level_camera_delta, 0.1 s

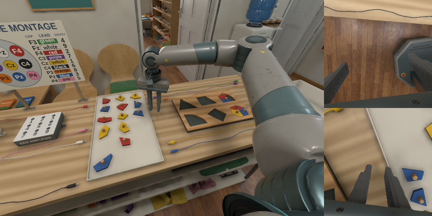R -35 465 532, 1 100 0, -97 0 24, 28. L -521 328 12, 0 100 0, 88 0 48, 128. Base. Head -29 41. Camera 555, 0 66 75, 100 0 0

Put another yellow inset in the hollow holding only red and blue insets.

R436500477500499501500 L500500500500500500500 B500500500
